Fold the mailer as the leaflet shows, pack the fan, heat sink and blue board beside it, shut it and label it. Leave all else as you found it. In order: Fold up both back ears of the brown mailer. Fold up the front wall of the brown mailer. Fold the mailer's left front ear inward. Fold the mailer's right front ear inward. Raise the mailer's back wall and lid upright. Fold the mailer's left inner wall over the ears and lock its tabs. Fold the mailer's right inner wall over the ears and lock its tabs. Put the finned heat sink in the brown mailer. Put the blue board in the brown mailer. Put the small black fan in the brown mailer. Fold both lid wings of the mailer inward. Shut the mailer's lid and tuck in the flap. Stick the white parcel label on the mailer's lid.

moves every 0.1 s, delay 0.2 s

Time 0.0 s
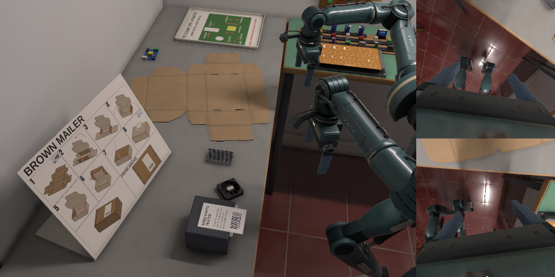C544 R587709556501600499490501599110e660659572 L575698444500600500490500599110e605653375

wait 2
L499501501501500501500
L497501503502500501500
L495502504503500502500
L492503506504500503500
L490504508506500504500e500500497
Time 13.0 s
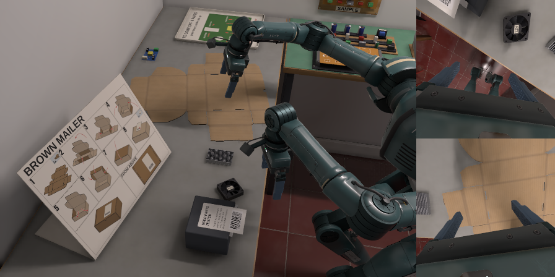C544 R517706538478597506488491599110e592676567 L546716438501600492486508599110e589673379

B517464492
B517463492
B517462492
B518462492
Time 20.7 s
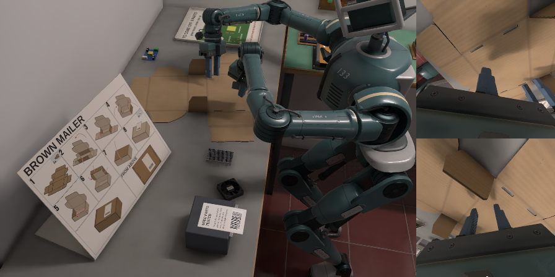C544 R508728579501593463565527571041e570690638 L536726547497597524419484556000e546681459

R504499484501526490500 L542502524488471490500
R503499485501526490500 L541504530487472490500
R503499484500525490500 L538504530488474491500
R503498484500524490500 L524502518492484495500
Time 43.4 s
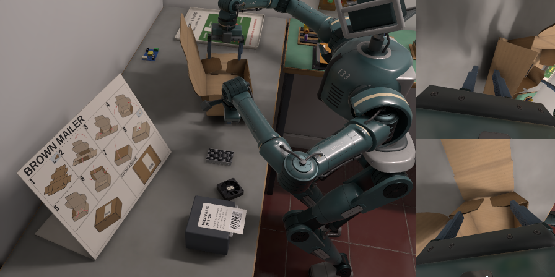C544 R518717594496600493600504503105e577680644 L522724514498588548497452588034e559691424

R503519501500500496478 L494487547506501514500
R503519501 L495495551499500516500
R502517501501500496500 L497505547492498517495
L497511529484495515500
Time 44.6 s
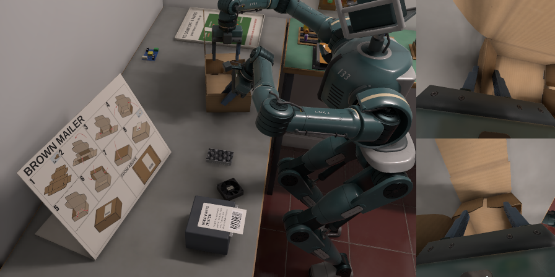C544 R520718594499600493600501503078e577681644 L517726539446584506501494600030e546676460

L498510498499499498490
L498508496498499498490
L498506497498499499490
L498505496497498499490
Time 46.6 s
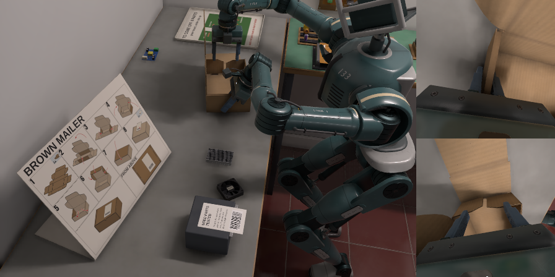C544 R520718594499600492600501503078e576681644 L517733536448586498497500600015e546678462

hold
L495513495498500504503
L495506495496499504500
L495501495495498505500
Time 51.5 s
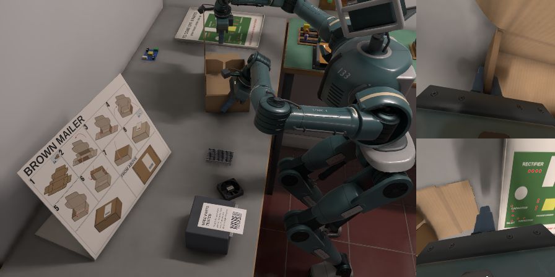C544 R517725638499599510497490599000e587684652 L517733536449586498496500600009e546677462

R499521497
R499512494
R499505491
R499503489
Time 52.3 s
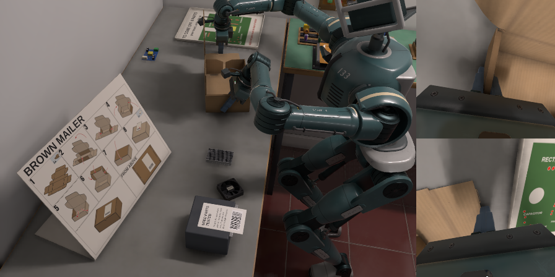C544 R517735635500599514498486599000e587686652 L517733536449586498496500600009e546677462

R500486492477509499500
R501486489470512498500
R501486486467512496500
R501491482467510495500 L497512500
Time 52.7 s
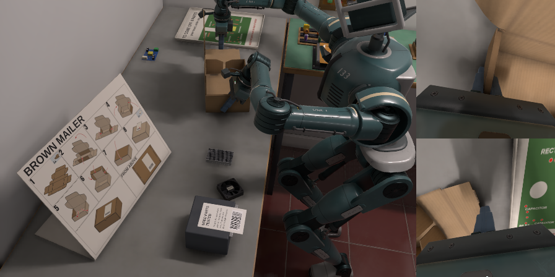C544 R517729634500600492509508599000e588686652 L517733536449586498496500600009e546677462

R501498479469508495500
R500503474470506495500
R500505473473503497500
R499505482484501499500
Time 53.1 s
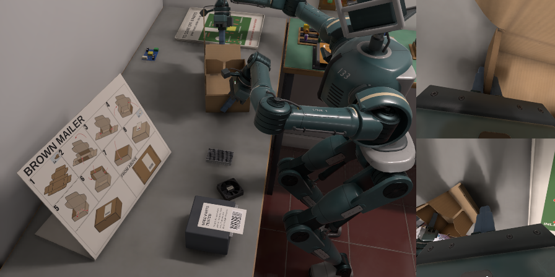C544 R517726626502585447525551582000e590689653 L517733536449586498496500600009e546677462

R499505489
R497511490506498501500
R496517492515496502500
R497516494523495504500e496492499
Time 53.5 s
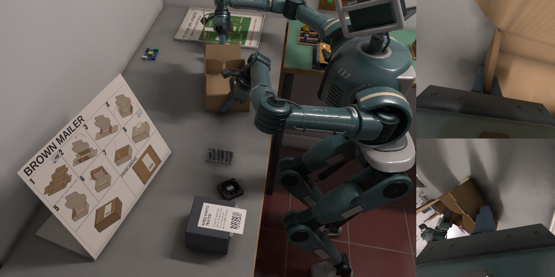C544 R518728621502574433527564572000e591693654 L517733536449586498497500600009e546677462

R498511496527495504514e497488499
R500496499517497503500
R502483499504499501530
R504479496495500500500
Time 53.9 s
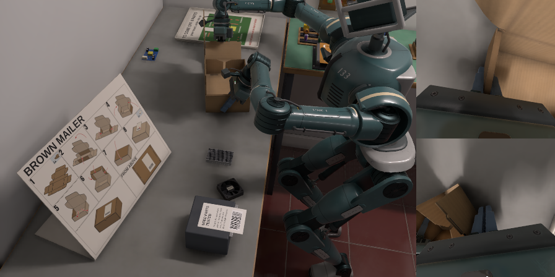C544 R517733618501592461519538590008e589690653 L517733536449586498496500600009e546677462

R504480494490500500500
R503487496492500499500
R501495498
hold
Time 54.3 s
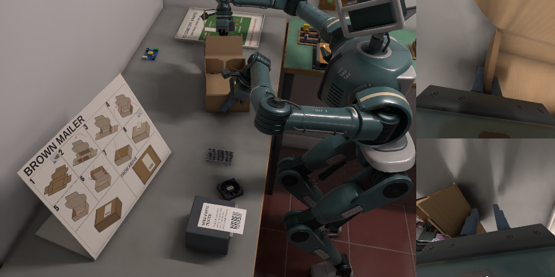C544 R519724617501588453519546587034e591688654 L517733536449586499497499600009e546677462

hold
hold
R499494489493499503526
R499487477487498507528
R496486464488496512500
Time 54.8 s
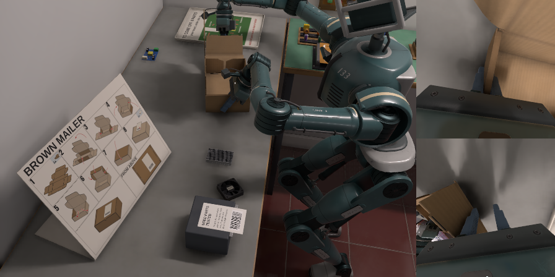C544 R519723617501588453519546587034e591688654 L517733536449586499497499600009e546677462

R493488455492494517500
R494495451500493522500
R495504455508493524495
R494510470517496522500
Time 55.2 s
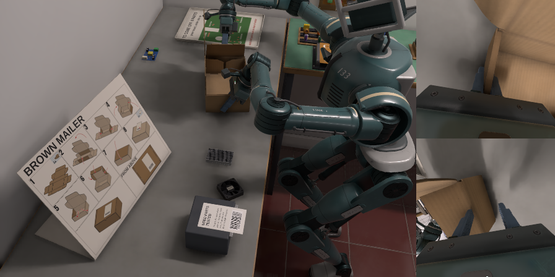C544 R518717602490579439504562579061e594689655 L517733536449586499497500600009e546677462

R491514490524502518489e495494498
R491514500524507515500e495491497
R492515501522509513482e491496496
R492516505519510511500
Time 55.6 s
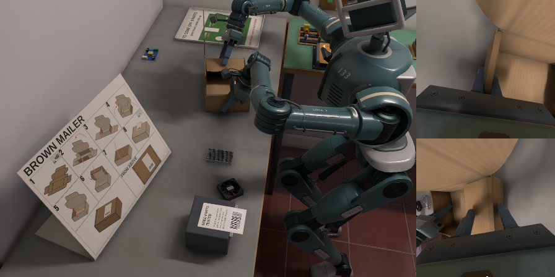C544 R516720590466584459483538591048e594688655 L517733536449586498496500600009e546677462

R493517505514509509500
R493519503510507505497
R495519503506505501492
R497515503503503499497
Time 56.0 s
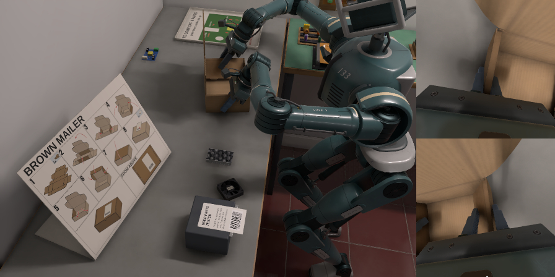C544 R514724591446584490492506599031e591687653 L517733536449586498496500600009e546677462

R498513502501501498490
R497511505501501498490
R498510507503502498500
R498510509506504499500
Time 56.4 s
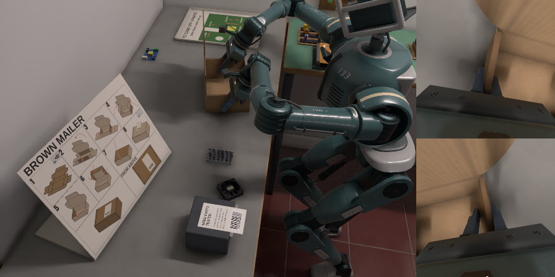C544 R513728592444583498496500600025e588688652 L517733536449586498496500600009e546677462

R497511511507505499500
R497511513508505498500
R497511515508505498490
R497511516
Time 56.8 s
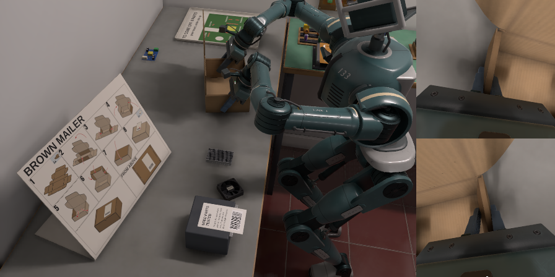C544 R513728592444583499497499600023e588688652 L517733536449586498496500600009e546677462

R497511516508505498494
R497512515508505497491
R498513513
R498514512505504497500
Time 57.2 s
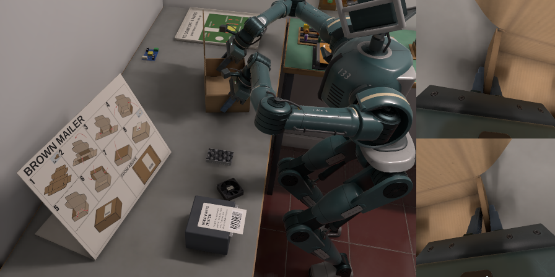C544 R513728594443582501498498600017e589688653 L517733536449586498496500600009e546677462

R498513510504503497505
hold
R497509508
hold
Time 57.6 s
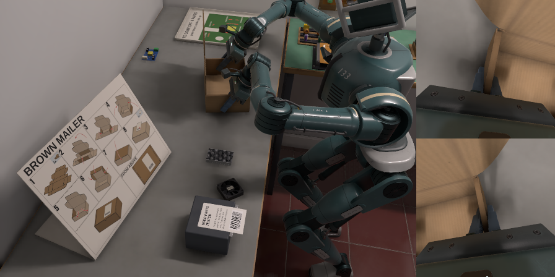C544 R513729595444583503499495600016e589688653 L517733536449586498496500600009e546677462

R499501501500500500500 L499501501500500500500
hold
hold
hold
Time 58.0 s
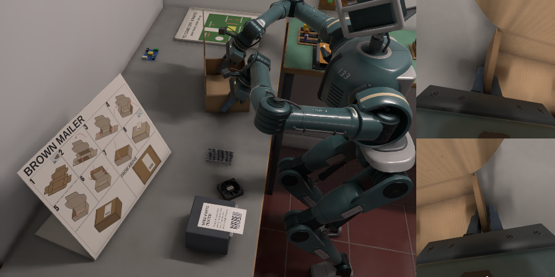C544 R513731595445583504499494600017e588689652 L517733536450586498496500600009e546677462

hold
R499509502499501499491
R499516503497500499500
R500519503497500499500
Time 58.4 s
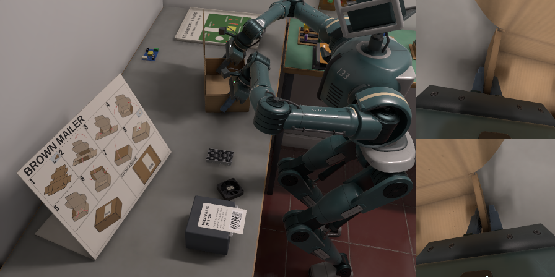C544 R513731595445583504499494600017e588689652 L517733536449586498496500600009e546677462

R500522504499500499504
R500524505
R500524506501501499500
R499523506
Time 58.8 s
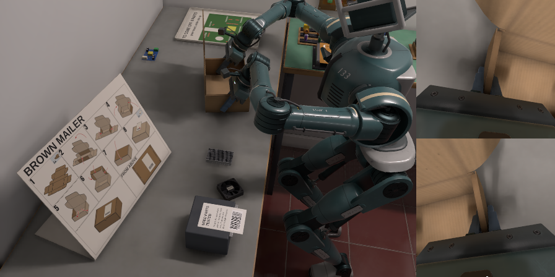C544 R513732595445584499498499600015e590690653 L517733536450586498496500600009e546677463

hold
hold
R498513504500501503493
R498506502
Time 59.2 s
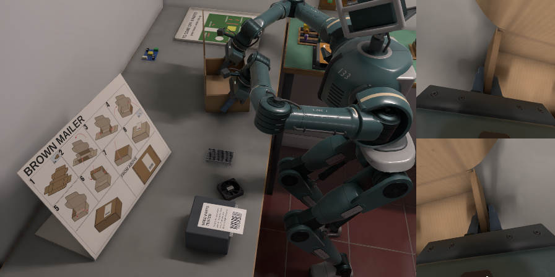C544 R513733595448585500498498600015e589690653 L517733536450586498496500600009e546677463

R498502501
R497499500 L498501499
R493499495501500504500 L495501494500499500500
R487500489501498504497 L492502488500498500500
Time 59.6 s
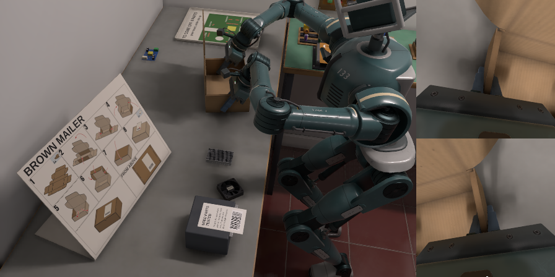C544 R513733594449586500498499600010e589690652 L517733536450586498496500600009e546677462

R482500483501497503500 L489502482500496499500
R479500481501497503500 L488502480500496499500
R482501484501497503500 L490502483500496499500
R488501490 L493504488
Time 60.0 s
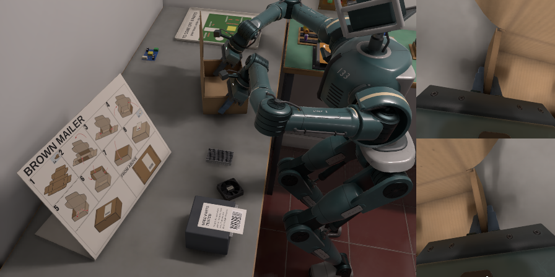C544 R509732590448585498495499600010e584690650 L514733532449586496493500600009e546677459

R494501495 L495511493499499502500
L496518494498500504510
R498501499 L496521494498500504506
L496523492
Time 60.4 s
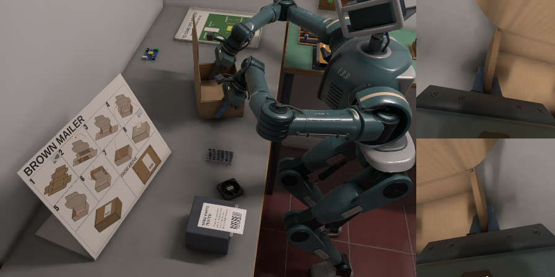C544 R504732585448585496491499600009e578690646 L511733527449586494489500599009e547677456

R497501499500500503500
hold
hold
hold
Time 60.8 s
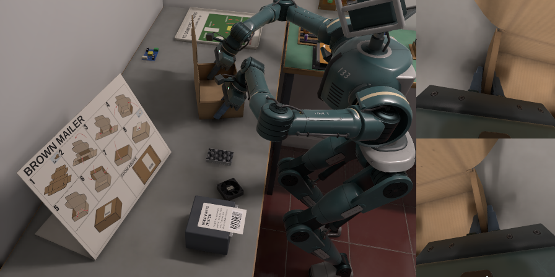C544 R504732585449586496491499600009e578690645 L511733527449586494489501599015e547677455

L496521493
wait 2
R497499499499500504521 L495510495499501505515
R497497499 L494499497500501505500
R498495500499500503500 L494494498
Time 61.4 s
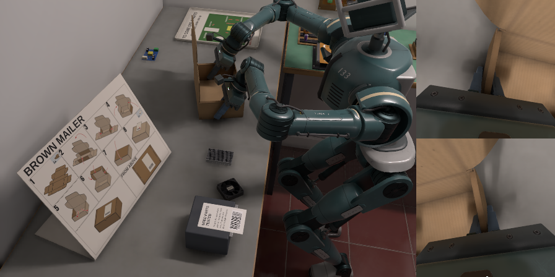C544 R504732585449586496491499600009e578690645 L511733527449586494489501599015e547678456

R499489501 L496489498
R503469502 L502469500
R508451504499503500530 L507452499501499500540
R511453514496513495500 L515454489504492494540
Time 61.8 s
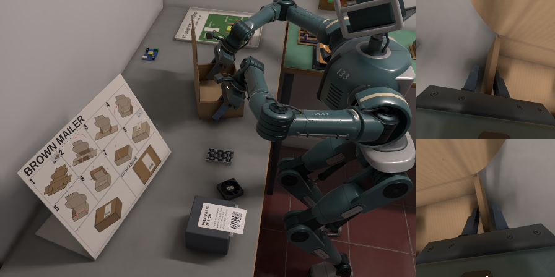C544 R503730585447584495491500600030e579689646 L510731526447585494490501599030e547676455

R512467524492523489500e504480501 L520465478507483489540
R511481529490529487500e504486501 L522481470508478485540
R511491531490531486500 L523492467509475482540
R510496531489531486500 L523498465510474481540
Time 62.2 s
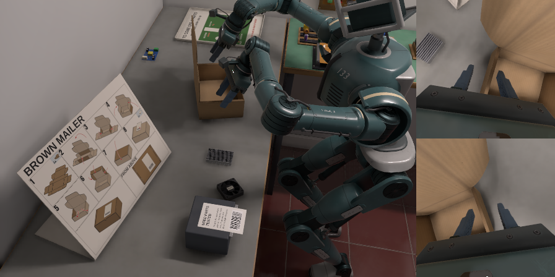C544 R507711591453588498510507599057e580681647 L515712521454589492477496597057e550667451

R508497529489531487540 L523499465510474482533e512503467
R503499527488531489540 L523499465509474482500e515502466
R497500525488531491540 L521498467509475482500e515505469
R490503522488532492537 L513499480506485489500
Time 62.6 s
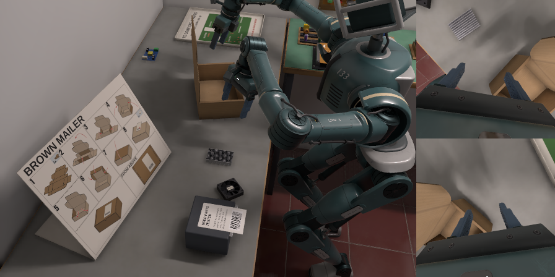C544 R512707604472596501556515581064e582679648 L525709506482598494440494580093e554669438

R484504518487532494500
R479505515487532497500
R475505514488533498500 L500500500499500499500
R474506512488533498500
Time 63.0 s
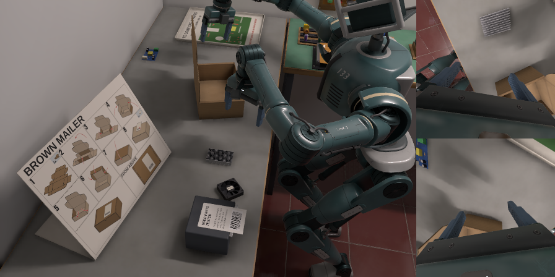C544 R508708614483598492589519541100e581680647 L531709497499600501423499563108e559670428

R473506512487533499500 L500501500500500500500
R473506513488532499500
R473506513488532499500
R473506512488533499500
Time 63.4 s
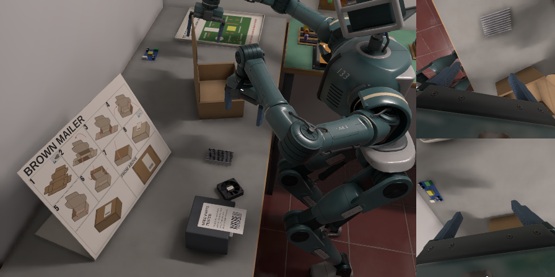C544 R496710620480596482598518488110e577681644 L531709497500600500423500563108e559670429

R474506512488533499500
R474506512488532499500
R476505511489529499500
R485503507493518500500
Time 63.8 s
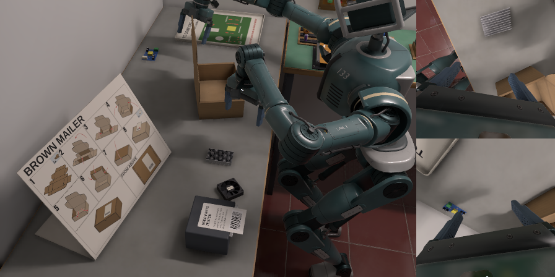C544 R484713625472593476579508439110e572683640 L531709497500600500423500563108e559670429

R494501503498507500500
R499500501500502500500
hold
hold
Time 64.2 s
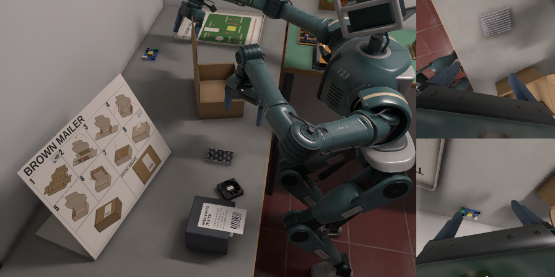C544 R477714629466591475558499419110e569683637 L531709497500600500423500563108e559670429

hold
hold
R501499500
L501500500
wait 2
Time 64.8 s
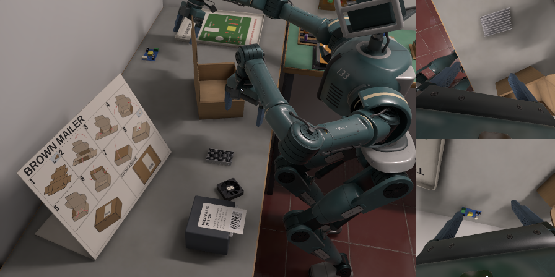C544 R478714629466591475558500418110e569683637 L531709497500600500423500563108e559670429

hold
B504500504
B515501514
B526502524
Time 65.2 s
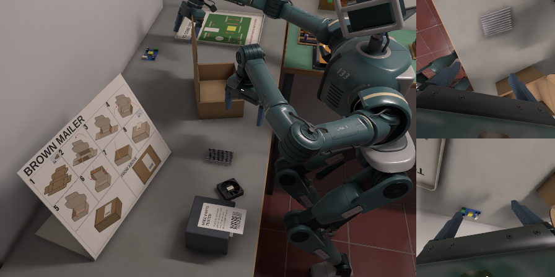C544 R478714629466591475558500419110e569683637 L532709497500600500423500563108e559670429

B528502526
B518501516
hold
L502498501
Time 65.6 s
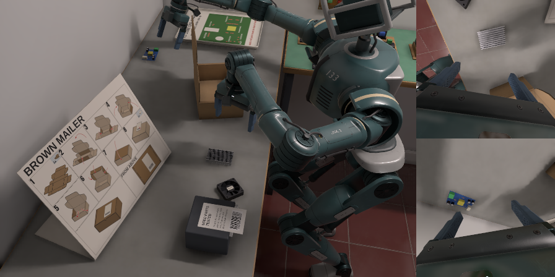C544 R460714617468591473563500423110e553683632 L523709489500600500419500558108e556670424

R501499500
hold
hold
R499500501500502501500 L499502498500498500494
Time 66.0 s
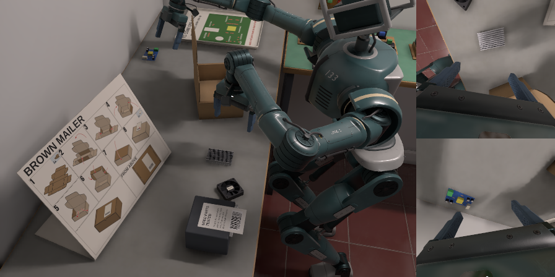C544 R461714617467591473563500423110e551683632 L523709489500600500419500558108e555670423

R490503508499515503500 L491515490500489500500
R481506515498528506500 L483529481500480500500
R477508517498534507500 L479535477500476500500
R477507517498535508500 L481535478500477500494
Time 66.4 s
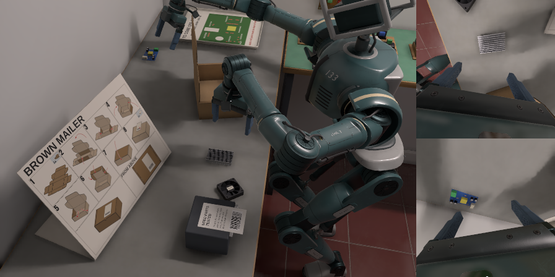C544 R458714620461589478550501414110e552684633 L521713486500600500413500548102e555672422

R477506518498535508500 L487532485500484500500
R479506517498533507500 L493528492500491501500
R487504510499520505500 L497525497
R496501503500507502500 L499522499500499500479
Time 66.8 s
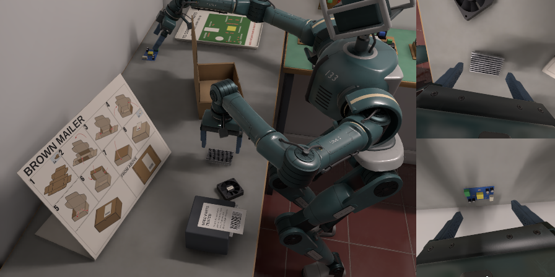C544 R448718628445583501500501400110e552685633 L514728478500600500402500521096e557679418

L500512500
L500504500
hold
hold
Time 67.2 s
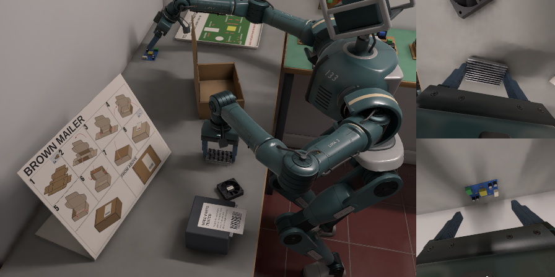C544 R446718629443582507487500401110e551686631 L514735478500600500402500519080e557683417

L500500500500501500493
L500500500500501500504
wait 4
R498516501500500500496 L500484500
R495530502500500500490 L501468503500499500500
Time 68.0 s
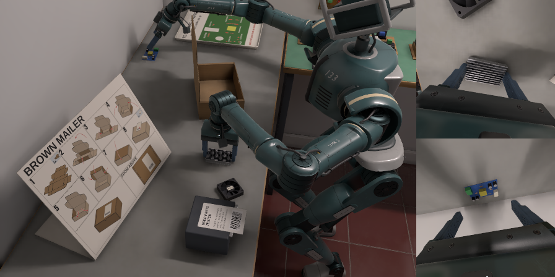C544 R446718629443582507488500401110e551686631 L514735478500600500402500520079e557683417

R492531502 L506465517500496500500e495479510
R491524502 L511471531500494500500e489481518
R491519502 L515479541500492500500e485486524
R491515501500500500479 L516484548501490500500e483487530
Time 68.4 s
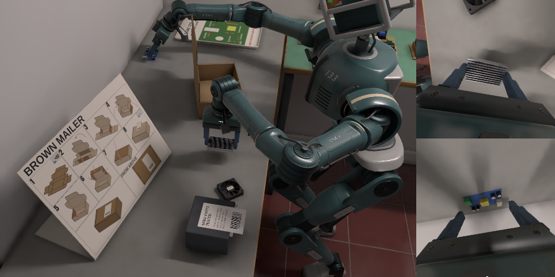C544 R443729630443582507488500401100e549690630 L515723483500600500401500516079e556677419

R494508500 L512485551501490500500
R498503500 L506485551501490500500
L499485550500490500500
L494487545500491500500
